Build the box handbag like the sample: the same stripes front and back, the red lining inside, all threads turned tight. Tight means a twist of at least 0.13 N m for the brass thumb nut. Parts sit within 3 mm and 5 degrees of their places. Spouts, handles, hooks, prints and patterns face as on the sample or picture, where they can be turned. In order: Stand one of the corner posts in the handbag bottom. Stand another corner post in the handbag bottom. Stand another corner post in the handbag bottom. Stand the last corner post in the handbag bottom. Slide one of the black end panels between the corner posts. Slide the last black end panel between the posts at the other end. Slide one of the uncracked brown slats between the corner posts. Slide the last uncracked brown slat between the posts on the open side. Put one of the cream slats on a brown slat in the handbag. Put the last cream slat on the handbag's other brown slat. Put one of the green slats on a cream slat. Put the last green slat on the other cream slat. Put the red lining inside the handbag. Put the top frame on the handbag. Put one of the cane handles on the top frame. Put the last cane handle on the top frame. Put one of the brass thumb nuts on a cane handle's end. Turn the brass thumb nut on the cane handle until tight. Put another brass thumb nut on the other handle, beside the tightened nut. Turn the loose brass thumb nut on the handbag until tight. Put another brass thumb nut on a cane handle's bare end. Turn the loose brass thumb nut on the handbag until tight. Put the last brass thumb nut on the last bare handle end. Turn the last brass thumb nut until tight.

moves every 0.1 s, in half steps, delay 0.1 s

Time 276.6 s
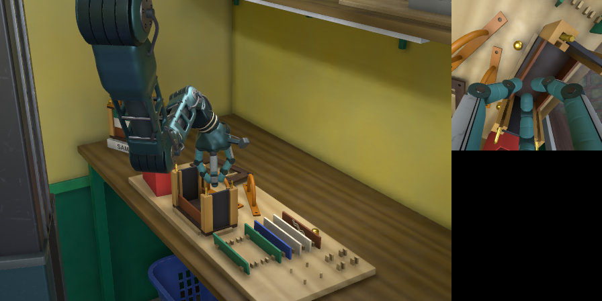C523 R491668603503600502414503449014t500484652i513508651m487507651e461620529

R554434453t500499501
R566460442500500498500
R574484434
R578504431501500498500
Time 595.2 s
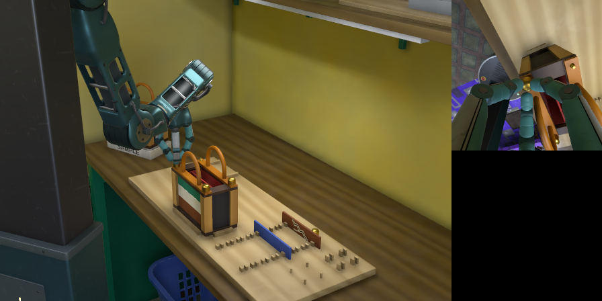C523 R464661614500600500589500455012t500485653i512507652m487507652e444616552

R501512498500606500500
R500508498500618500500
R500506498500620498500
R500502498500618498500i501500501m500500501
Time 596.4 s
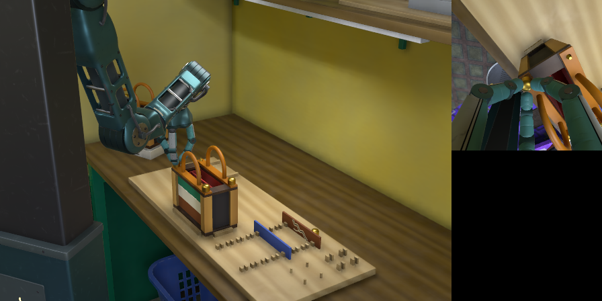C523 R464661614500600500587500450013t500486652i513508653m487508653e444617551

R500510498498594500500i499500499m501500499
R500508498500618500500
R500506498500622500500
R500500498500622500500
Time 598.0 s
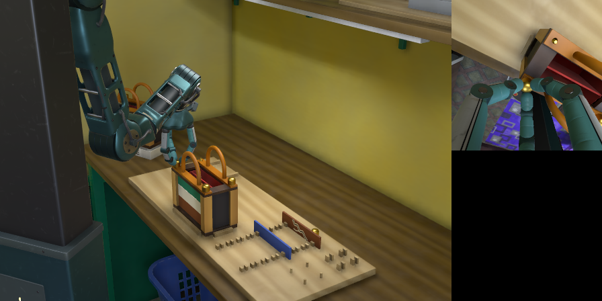C523 R464661614500600500529500404013t500485653i513507652m487507652e437619542

R500496500500568500500
R500492500500476500500
R500492500500410500500
R502496500502386500500
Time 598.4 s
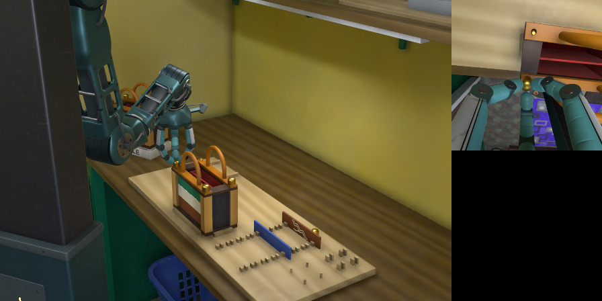C523 R464660614500600499531499405013t500485653i513508652m487507653e437619543

R502500501502382500500
R501506504500382500500
R501510504500434502500
R500512500500528502500
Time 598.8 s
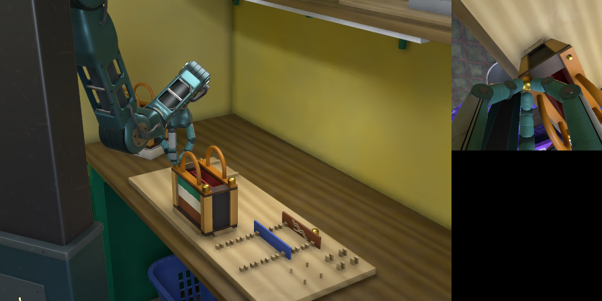C523 R464661614500600500587500450013t500486652i513508652m487508653e444616551

R500510498500594500500m501500499
R500508498500618498500
R500506498500620498500
R500500498500620500500
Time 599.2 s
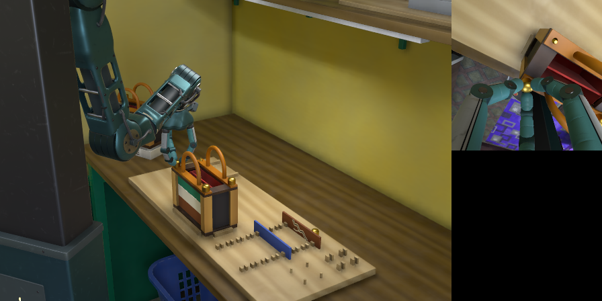C523 R464662614500600499529499404014t500485653i513508652m487507652e437619543

R500496500502570500500i499499500
R500492500502478500500
R500492498500410500500
R502494500500386500500
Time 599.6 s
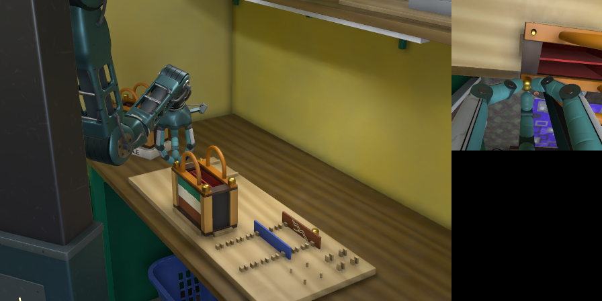C523 R464660614500600499530499405013t500485653i513507653m487507652e437619543

R503500503502380500500
R503506503502380500500
R500510502500434502500
R500512500500528500500
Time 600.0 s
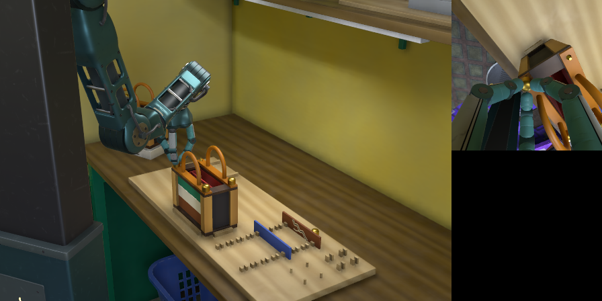C523 R464661614500600500587500450012t500486652i512507653m487507652e444617551

R500510498500594500500
R500508498500618500500
R500506498498622500500
R500502498498622500500
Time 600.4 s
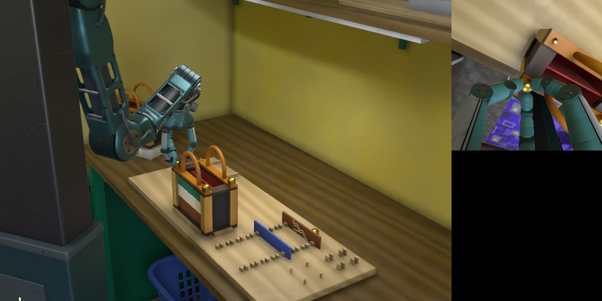C523 R464661614500600499529499404013t500485653i513507652m487507652e437619543

R500496500501568498500m500500501
R498492500501476498500
R500492498500410500500
R502496500500386500500
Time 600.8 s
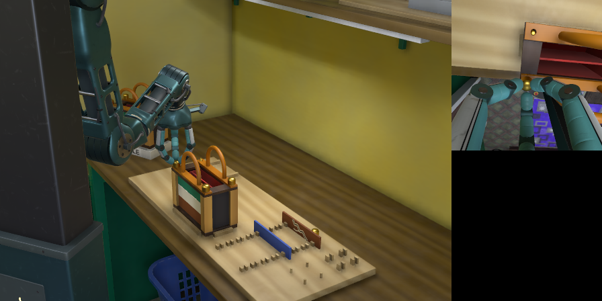C523 R464660614500600499530499405013t500485653i513507653m487508653e437619543

R503500503502380500500
R501506504500382502500
R500510502500434502500
R500512500500528500500
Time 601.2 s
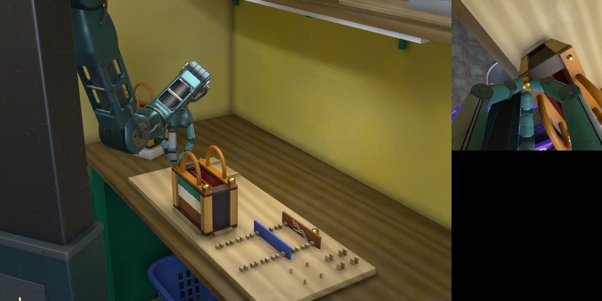C523 R464661614500600500587500450013t500486652i512507652m487508653e444616551

R500512498500594500500m500500499
R500508498500616500500i501500500m501499499
R500506498500620500500
R500502500500622498500
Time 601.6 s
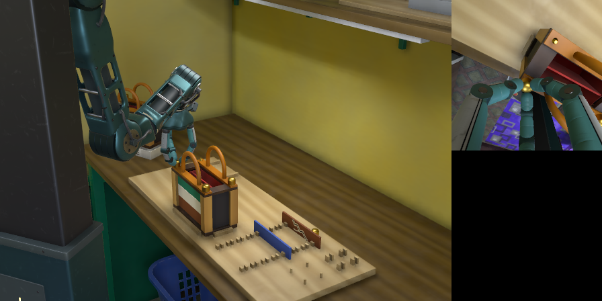C523 R464662614500600500529500404013t500485653i513507652m487508652e437619543

R500496500500570500500
R500492498502476500500
R500492498502410500500
R500496502502386500500
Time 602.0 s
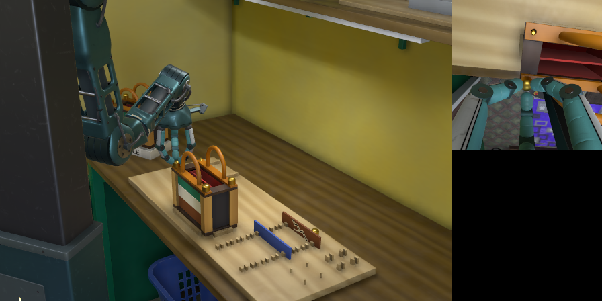C523 R464660614500600499531499405013t500485653i513508652m487507652e437619542

R503500503500382500500
R503504503500382500500
R500502502500408502500
R500500500500454502500
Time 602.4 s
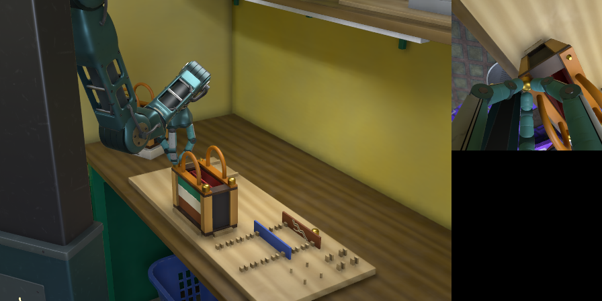C523 R464661614500600500590500456013t500485653i513508652m487507652e444616552

hold
hold
hold
R500508500500548498500
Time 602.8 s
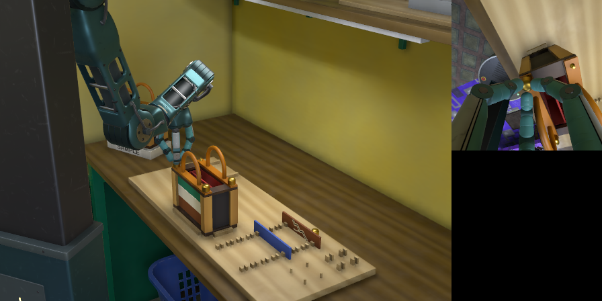C523 R464661614500600500592500461013t500485653i513508652m487507652e445616553

R500514500500598498500
R500512498500618500500
R500508498500618500500
R500504498500620498500m500500501
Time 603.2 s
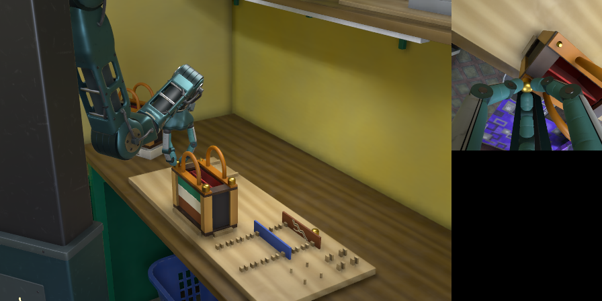C523 R464662614500600500539500408013t500485653i513508652m488507652e438619544

R500498500500604498500i499499500
R500494500500522500500
R500492500500434500500
R502494500502392500500
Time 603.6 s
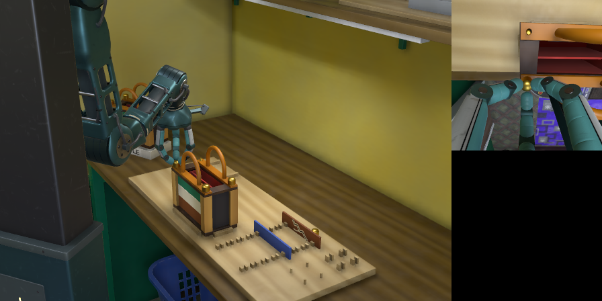C523 R464661614500600499520499402013t500485653i513507653m487507653e436620542

R502498500502382500500
R500504502500382500500
R500508502500398502500
R500510502500478502500
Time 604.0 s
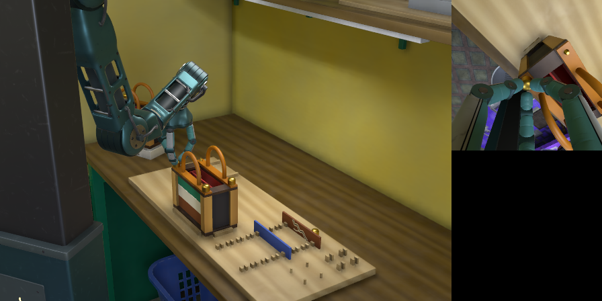C523 R464661614500600500586500449012t500485653i512507652m487507653e443617551

R500512500498566500500i501500500
R500510498498612499500m500500499
R500508498500620498500
R500504498500622500500
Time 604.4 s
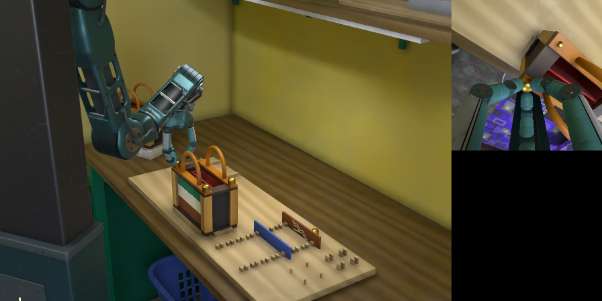C523 R464662614500600499539499408013t500485653i513507652m487507652e438619544

R500498500502606500500
R500494500502524500500i500500501
R500492498502436500500
R502494500500392500500
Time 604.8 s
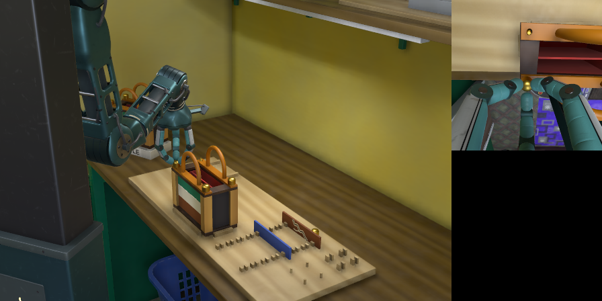C523 R464661614500600499521499402014t500485653i513508653m487508652e436620542

R502498501500384500500
R503502503502382500500
R500508502502398500500
R500510502500478500500
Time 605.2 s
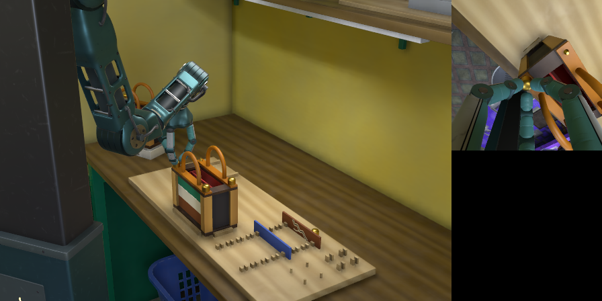C523 R464661614501600500586499449013t500486653i513507653m487508652e443617551

R500512500498566500500
R499510496500612500500i500500499
R499508496500620500500m501499500
R500504498500622500500
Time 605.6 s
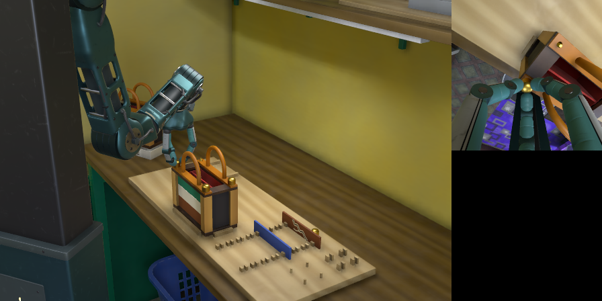C523 R464662614500600500539500408014t500485652i514508652m487508652e438619543

R500498500500606500500
R500494500502524500500i499499500m501500501
R500490498501436498500
R502492500500394498500
